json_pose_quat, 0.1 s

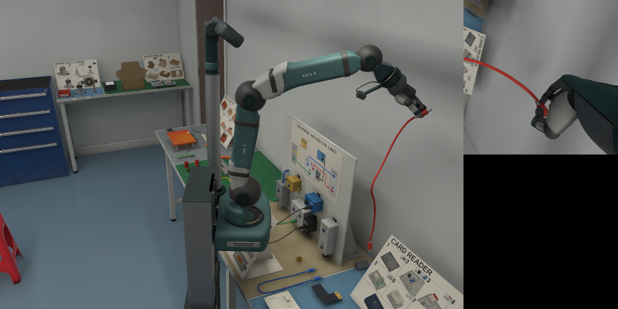R 574 -85 1651, 53 -66 -54, 61 74 -30, 1, tips 17 35 105, 18 58 108, 7 46 62. Base. Camera 61 -1189 2063, -4 90 -44, 100 4 0
{"arm": {"position": [0.574, -0.085, 1.651], "rotation": [0.387, 0.231, 0.847, -0.281], "gripper": 0.001, "thumb": [0.017, 0.035, 0.105], "index": [0.018, 0.058, 0.108], "middle": [0.007, 0.046, 0.062]}, "base": [0.000, 0.000, 0.000]}

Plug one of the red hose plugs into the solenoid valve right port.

{"arm": {"position": [0.554, -0.036, 1.652], "rotation": [0.368, 0.149, 0.873, -0.283], "gripper": 0.000, "thumb": [0.021, 0.056, 0.092], "index": [0.023, 0.038, 0.093]}}
